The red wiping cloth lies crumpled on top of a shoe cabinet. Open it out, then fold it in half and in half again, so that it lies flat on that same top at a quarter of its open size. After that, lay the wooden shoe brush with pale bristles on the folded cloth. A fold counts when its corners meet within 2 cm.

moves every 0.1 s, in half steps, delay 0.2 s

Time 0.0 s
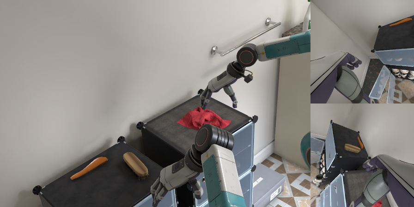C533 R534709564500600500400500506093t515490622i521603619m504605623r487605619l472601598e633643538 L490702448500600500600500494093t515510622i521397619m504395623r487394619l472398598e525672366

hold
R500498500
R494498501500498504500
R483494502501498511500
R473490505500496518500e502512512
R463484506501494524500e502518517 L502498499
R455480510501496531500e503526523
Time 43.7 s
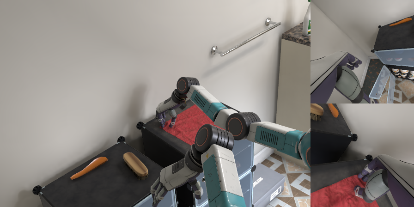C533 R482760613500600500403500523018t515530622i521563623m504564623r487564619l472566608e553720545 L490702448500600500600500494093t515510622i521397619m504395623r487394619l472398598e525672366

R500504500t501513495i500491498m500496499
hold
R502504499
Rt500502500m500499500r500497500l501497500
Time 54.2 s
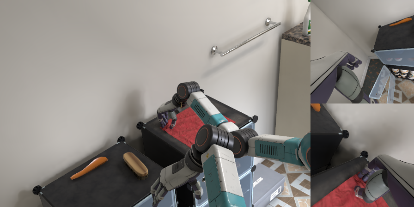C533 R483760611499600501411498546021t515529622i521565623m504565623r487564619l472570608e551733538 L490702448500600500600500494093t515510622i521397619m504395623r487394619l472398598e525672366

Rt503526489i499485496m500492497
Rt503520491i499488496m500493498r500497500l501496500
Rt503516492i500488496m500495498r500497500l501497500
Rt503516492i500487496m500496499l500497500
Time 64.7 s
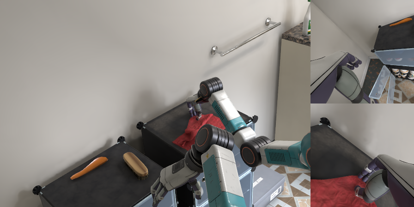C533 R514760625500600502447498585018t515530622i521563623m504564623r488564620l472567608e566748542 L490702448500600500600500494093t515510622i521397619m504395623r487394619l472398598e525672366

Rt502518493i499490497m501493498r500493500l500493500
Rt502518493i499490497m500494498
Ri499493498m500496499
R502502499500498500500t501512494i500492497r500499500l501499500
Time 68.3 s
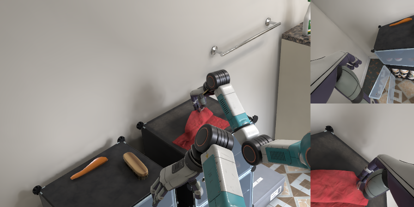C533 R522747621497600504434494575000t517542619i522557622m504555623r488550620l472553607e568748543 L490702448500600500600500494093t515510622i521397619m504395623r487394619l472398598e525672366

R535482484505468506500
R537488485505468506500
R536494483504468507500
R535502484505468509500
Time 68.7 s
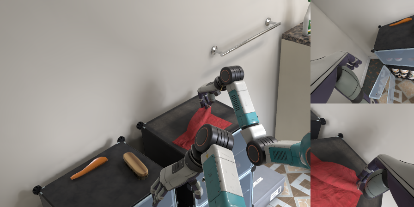C533 R528744618491599507420489559000t517542619i522557622m504555623r488550620l472553607e573751545 L490702448500600500600500494093t515510622i521397619m504395623r487394619l472398598e525672366

R534508482505470509500
R534512482503470510500
R532516483503470510500
R530520484504470512500
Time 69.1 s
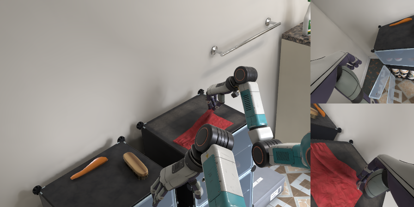C533 R535746615483598507410481538000t517542619i522557622m504555623r488550620l472553607e578754544 L490702448500600500600500494093t515510622i521397619m504395623r487394619l472398598e525672366

R528520485504470512500
R518512491501482506500
hold
hold
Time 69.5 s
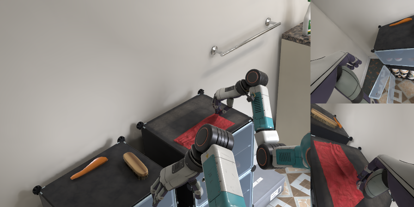C533 R541749612474596506406473520000t517542619i522557622m504555623r488550620l472553607e581757543 L490702448500600500600500494093t515510622i521397619m504395623r487394619l472398598e525672366

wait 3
R500500500
R499500498
hold
R500500500
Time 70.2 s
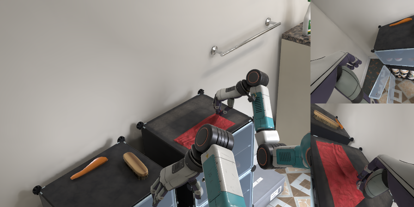C533 R540749611474597505406474520000t517542619i522557622m504555623r488550620l472553607e581757543 L490702448500600500600500494093t515510622i521397619m504395623r487394619l472398598e525672366

hold
hold
R512508498501492511500
R522518495502484521500e529520494
R527524495502480526500e543526496
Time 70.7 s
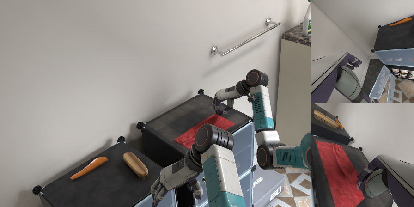C533 R542751611469595505406468516000t517542619i522557622m504555623r488550620l472553607e581758543 L490702448500600500600500494093t515510622i521397619m504395623r487394619l472398598e525672366

R528522497504480525500e541522497
R525522496502482526500e538518496
R525520496501484524500e537514497
R517514498501490515500t500508496i499492497m500499498r499505500l499504501e522506500
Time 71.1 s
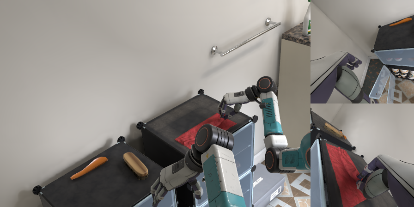C533 R546755610453588502412453503000t517542619i522557622m504555623r488550620l472553607e590763542 L490702448500600500600500494093t515510622i521397619m504395623r487394619l472398598e525672366

Rt499494501i499504500m500508500r500512501l499513501
Rt498484502i499512501m500514500r500518500l500515501
Rt498481503i500513501m500514500
Rt499487502i500509501m500508500r500509499l501506500
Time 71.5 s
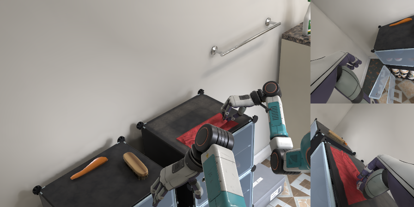C533 R548757610447585500415447499009t516537620i521561622m504562622r487561620l471564608e593764542 L490702448500600500600500494093t515510622i521397619m504395623r487394619l472398598e525672366

Rl501505500
Rt500499500
R502496499l500503500
R506478499500498500500e516496510
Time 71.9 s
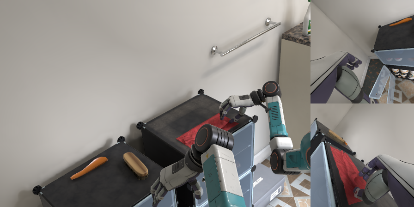C533 R548757610447585500415447499030t515525622i521570623m504570622r487570620l473571608e593763542 L490702448500600500600500494093t515510622i521397619m504395623r487394619l472398598e525672366

R511460499e529490516
R513452500e533486519
R511454499501502497500e534486518
R497472499500508487500e537490515
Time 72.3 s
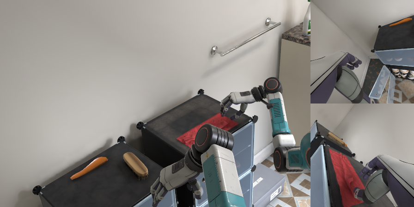C533 R550750610447585499415447498030t515525622i521570623m504570622r487570620l472572608e598762545 L490702448500600500600500494093t515510622i521397619m504395623r487394619l472398598e525672366

R486490498499514476500e536490513
R480498497498516470500e524488512
R480498497499514471500
R488498499500508482500
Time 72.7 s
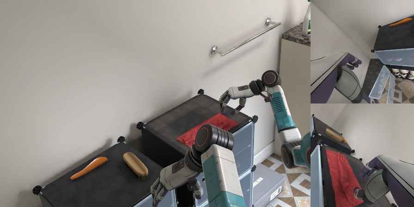C533 R548747610462592503408462506030t515525622i521570623m504570622r487570620l472572608e605759548 L490702448500600500600500494093t515510622i521397619m504395623r487394619l472398598e525672366

hold
hold
hold
R490500494494524492500t500497500i500503500m500503500r500503500l500503500
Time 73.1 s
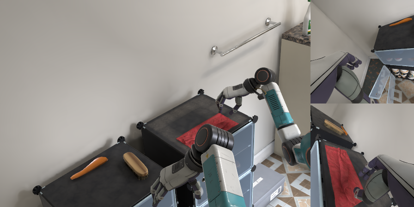C533 R547747610470595504405469510030t515525622i521570623m504570622r487570620l472572608e606757549 L490702448500600500600500494093t515510622i521397619m504395623r487394619l472398598e525672366

R478502489487548484500t500494500i500506500m500507500r500507500l500506499
R476502488488556481500t500491500i500509500m500509500r500510500l500509499
R477502490487556480500
R477502490485556481500
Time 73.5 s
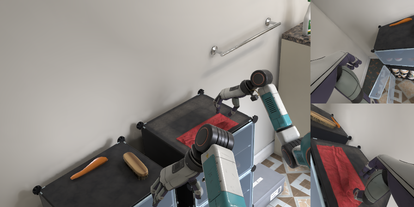C533 R543747608482598504412483543044t515518622i521577623m504578622r487578620l472580607e605759547 L490702448500600500600500494093t515510622i521397619m504395623r487394619l472398598e525672366

R477502490486554482500
R477502490486554482500
R477502491485556481500
R481502494485556481500
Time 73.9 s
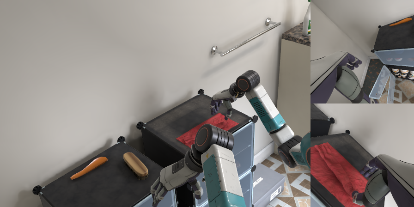C533 R539748606496600498432498574048t515516622i521580623m504579622r487581620l472582606e601757549 L490702448500600500600500494093t515510622i521397619m504395623r487394619l472398598e525672366

R484504495488554481500
R484508495489548483500
R485514492491538487500
R488526495495520494500
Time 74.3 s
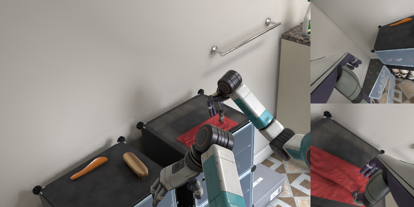C533 R535750604508599486472515595049t515516622i521580623m504580622r487581620l472582606e593750553 L490702448500600500600500494093t515510622i521397619m504395623r487394619l472398598e525672366

R493536495
R500534491
R502524483500500500500
R505512475
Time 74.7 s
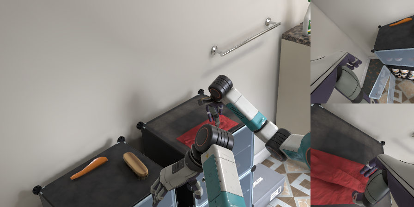C533 R533756602509598484477517596049t515516622i521580623m504580622r487581620l472582606e592752551 L490702448500600500600500494093t515510622i521397619m504395623r487394619l472398598e525672366

R507502469
R507500467e523506501
R507498467e543488518
R505498466e546478523
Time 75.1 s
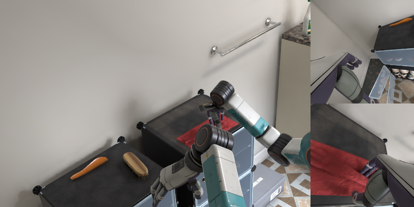C533 R534758596509598485477517596049t515516622i521580623m504580622r487581620l472582606e595755549 L490702448500600500600500494093t515510622i521397619m504395623r487394619l472398598e525672366

R499498467e535478520
R490500469498502501500e520478517
R482500471498504501500e508478516
R477498474500504500500e498478514
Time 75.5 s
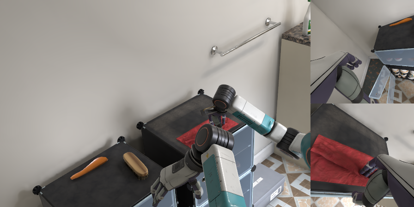C533 R534758589509598484478517596049t515516622i521580623m504580622r487581620l472582606e603751554 L490702448500600500600500494093t515510622i521397619m504395623r487394619l472398598e525672366

R476498476500504500500e493478513
R476498476500504500500e492478511
R478498480500504500500e489480510
R487498489e494490505
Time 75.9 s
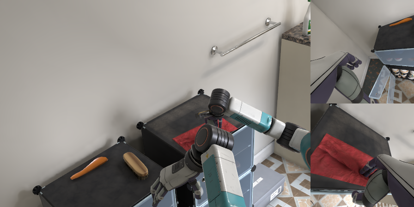C533 R528758583509598484481517597049t515516622i521580623m504580622r487581620l472582606e602746557 L490702448500600500600500494093t515510622i521397619m504395623r487394619l472398598e525672366

R495498496e498498501
R499500498498500501500
R502500499
hold
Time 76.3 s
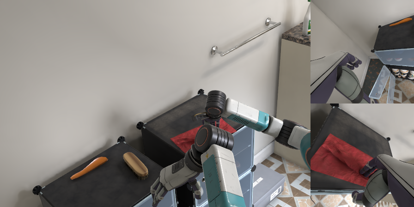C533 R527758582508598484482517597049t515516622i521580623m504580622r487581620l472582606e601744557 L490702448500600500600500494093t515510622i521397619m504395623r487394619l472398598e525672366

hold
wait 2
R495474507e498474513
R485452515i500498500m500499500r500498500l500498500e490448523
R471458518504502503500t500504500i500494500m500496500r500495500l500495501e483442523
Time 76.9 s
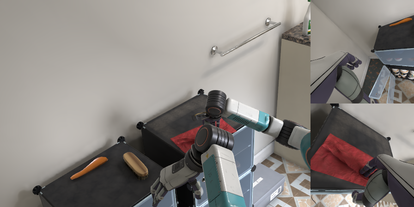C533 R527758582508598483482518597049t515516622i521580623m504580622r487581620l472582606e600742558 L490702448500600500600500494093t515510622i521397619m504395623r487394619l472398598e525672366

R456480516505502504500t500507500i500491500m500492500r500491500l500492501e479452516
R449494515505502504500t500510500i500489500m500490500r500490500l500491501e473462509
R448498516506502503500t500508500i500489500m500489500r500489500l500491500e468474503
R449500515507502505500t500507500m500490500r500494500l500493500e461490495
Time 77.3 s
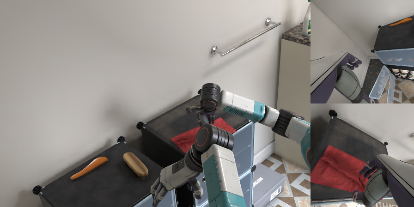C533 R519750586507599486483515597038t515520622i521572623m504574622r487574620l472575607e595731562 L490702448500600500600500494093t515510622i521397619m504395623r487394619l472398598e525672366

R448500513505502506500t500508500m500496500r500494500l501494500
R448500513505502504500t500502500m500499500r500496500l501495500
R448500513505502504500t500504499i500495499m500499500
R448500513507502505500t500499500i500499500m500499500l499500500
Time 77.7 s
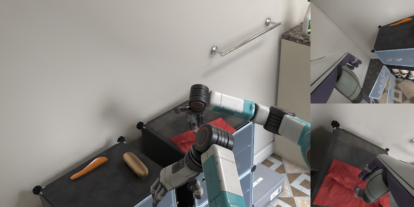C533 R506751590504599490484510598018t515530622i521563623m504564623r487564620l473565608e585731560 L490702448500600500600500494093t515510622i521397619m504395623r487394619l472398598e525672366

R453500513507502505500t500503500i500499500m500498500l499500500
R471500509t500505499i500499500m500499500
Rt501515495i500492498m500496499l501499500
Rt500501500i500501500m500499500
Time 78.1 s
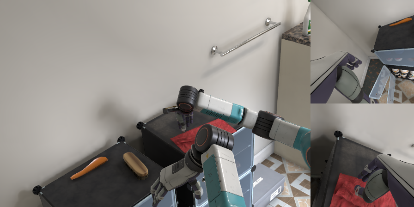C533 R496751593501600494485506599014t515532621i521561622m504562623r487562620l472564608e576731556 L490702448500600500600500494093t515510622i521397619m504395623r487394619l472398598e525672366

R502498499t500501500i500499500
R499500498t499493503i500505501m500502501l500501500
R501510497503500501500
R501518497504500500500
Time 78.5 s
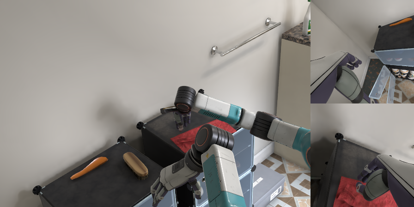C533 R496751593501600494485506599008t515537620i521559622m504561622r487562620l473564608e576731556 L490702448500600500600500494093t515510622i521397619m504395623r487394619l472398598e525672366

R502522499504500500500
R501524497505500502500
R501524497505500502500
R502520499504500500500
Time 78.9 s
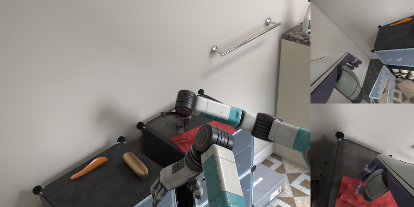C533 R496755592500600497485503599013t515533622i521562623m504562623r487562620l473565608e578734556 L490702448500600500600500494093t515510622i521397619m504395623r487394619l472398598e525672366

R502512499
R501504497
hold
hold
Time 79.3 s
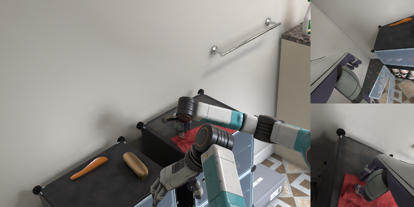C533 R496759592500600500485500599014t515533622i521562623m504562623r487562620l473565608e579735556 L490702448500600500600500494093t515510622i521397619m504395623r487394619l472398598e525672366

hold
R501502502
R501504502
R501504502501500502500
R500504500t500499500i500501500m500501500r500501500l500501500
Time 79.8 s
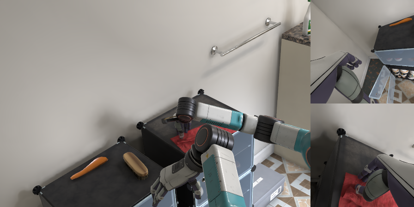C533 R496759592500600500485500599014t515533622i521562623m504562623r487562620l473565608e579735556 L490702448500600500600500494093t515510622i521397619m504395623r487394619l472398598e525672366

R502504499t501496500i500504500m500504500r500504500l500504500
R502504499t501498500i500501500m500501500r500501500l500501500
R504504500t501494500i500504500m500504500r500504500l500503500
Rt500495501i500501500r500501500l500501500
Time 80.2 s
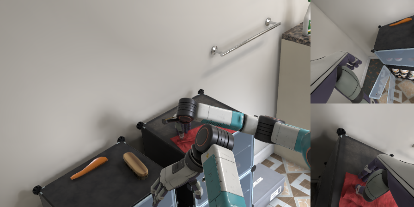C533 R497760592499600500485500599016t515533621i521564623m504564623r487565620l472567608e580735556 L490702448500600500600500494093t515510622i521397619m504395623r487394619l472398598e525672366

R504504498t500490501i500505500m500507500r500505500l500505500
R504506498i500502500r500502500l500502500
Rt499488501i500505500m500509500r500505500l500503500
R504504498i500502500m500503500r500502500l500502500
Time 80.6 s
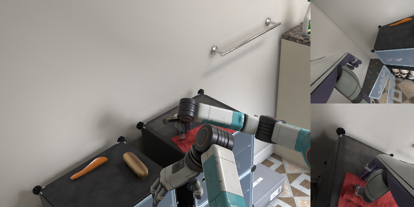C533 R497760592499600500485500599023t516529621i521567623m504568622r487568620l472570608e581735556 L490702448500600500600500494093t515510622i521397619m504395623r487394619l472398598e525672366

Rt499487501i500505500m500503500r500505500l501503500
R504506498
R504506498t499487501i500506500m500504500r500506500l500506499
R504506498t499488501i500506500m500505500r500505500l499507499
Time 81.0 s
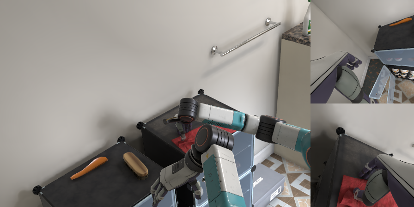C533 R498760592499600500485500599037t515520621i521572623m504573622r487573620l473573608e581735557 L490702448500600500600500494093t515510622i521397619m504395623r487394619l472398598e525672366

R504506498t499486500i500508500m500507500r500507500l499509498
R504506498t500488500l500505499
R504506498t500488500i500507500m500507500r500507500l500506499
R504504498t500489500i500507500m500507500r500507500l500506498
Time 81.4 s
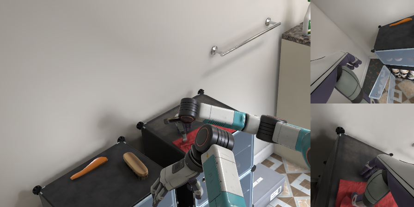C533 R498760592499600500485500599058t515507621i521581623m504581623r487581620l472582606e582735557 L490702448500600500600500494093t515510622i521397619m504395623r487394619l472398598e525672366

R504504498t500489499i500508499m500509500r500509500l500508498
R504506498t500492499i500506499l500506498
R504504498t500492499i500507499m500507500r500508500l500506498
R504504498t500496500i500504499m500504500r500505500
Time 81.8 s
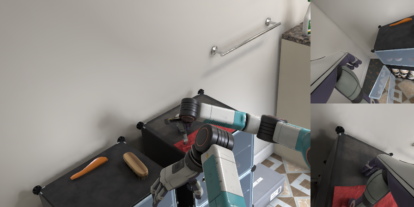C533 R499760592499600500485500599077t515496621i521589623m504589623r487589620l472589604e582736557 L490702448500600500600500494093t515510622i521397619m504395623r487394619l472398598e525672366

R504504498t500496500i500505499m500506500r500506500l500505498
R504504498t500500501i500502500r500503500l500502499
R504504498t500498501i500505499m500506500r500505500l500504498
R504506498t500496500i500506498m500507500r501505500l500505497
